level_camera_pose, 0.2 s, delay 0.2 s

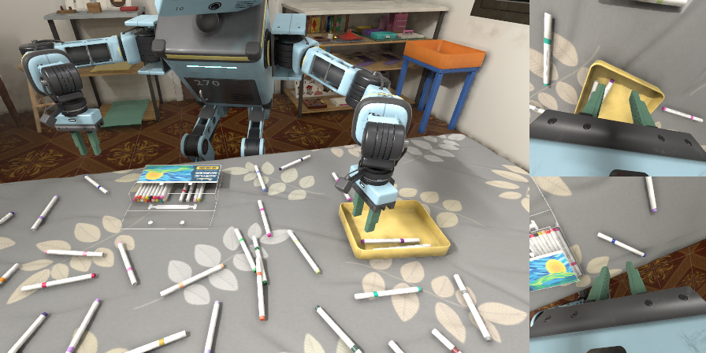R -513 436 770, 0 100 1, -100 0 2, 30. L 230 482 524, 2 100 3, -28 -2 96, 44. Base. Camera 993, 0 57 82, 100 0 0
R372609442500600501400500502030 L557621381502600503472498596044 B500500500

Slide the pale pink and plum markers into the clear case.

L570621378501600501488499599044
